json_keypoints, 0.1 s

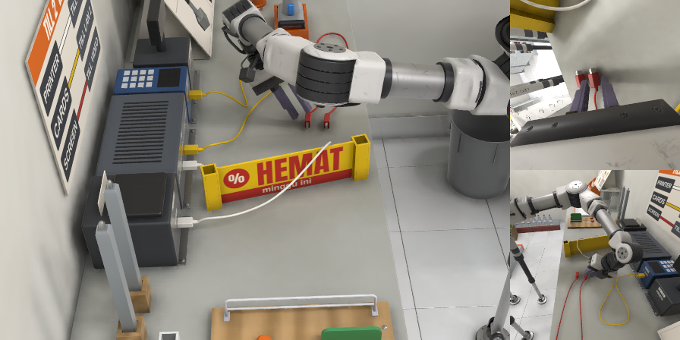R 644 -134 33, -54 29 -79, 83 2 -56, 23. Base. Camera 522 1118 1049, 13 -72 -69, -99 -13 -5
{"arm": {"points": [709.4, -169.0, 127.5, 626.5, -134.7, 45.1, 661.7, -133.9, 21.0]}, "base": [0.0, 0.0, 0.000]}

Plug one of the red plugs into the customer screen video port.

{"arm": {"points": [707.0, -165.5, 118.6, 624.1, -131.3, 36.1, 659.4, -130.5, 12.0]}, "base": [0.1, 0.0, 0.000]}
